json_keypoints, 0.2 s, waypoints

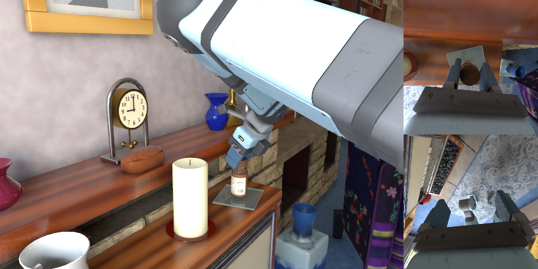R 587 58 185, 0 0 -100, 0 -100 0, 94. L 742 349 109, 40 31 -86, 61 -79 0, 38. Camera -52 565 401, 95 -14 -27, -15 -99 0
{"right": {"points": [587.3, 57.7, 304.9, 587.3, 114.7, 184.9, 587.3, 0.7, 185.0]}, "left": {"points": [693.4, 311.7, 212.2, 759.7, 326.1, 109.0, 724.0, 372.0, 108.9]}}

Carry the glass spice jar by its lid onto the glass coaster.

{"right": {"points": [587.2, 57.8, 305.6, 587.2, 114.8, 185.6, 587.2, 0.8, 185.6]}, "left": {"points": [692.4, 312.0, 202.1, 755.9, 330.1, 99.0, 725.9, 368.6, 98.8]}}
